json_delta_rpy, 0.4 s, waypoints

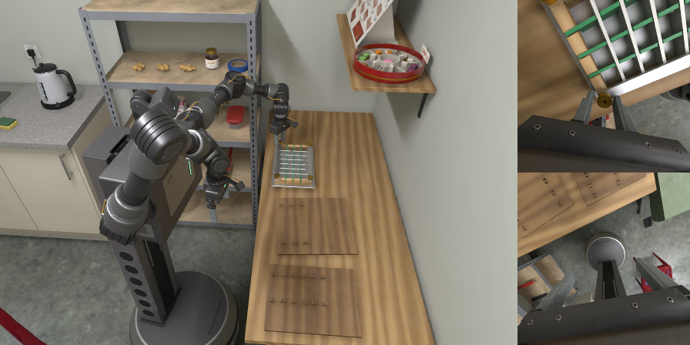R 289 -40 330, 0 0 -100, 0 -100 0, 110. L 331 728 65, 0 0 -100, -47 -88 0, 33. Base. Camera 654 -867 1268, -20 72 -66, 97 26 -1

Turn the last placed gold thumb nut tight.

{"right": {"position": {"x": -0.4, "y": -0.1, "z": 0.2}}, "left": {"position": {"x": -1.0, "y": -0.1, "z": -0.5}, "rotation": {"roll": 0.0, "pitch": 0.1, "yaw": 52.2}}}
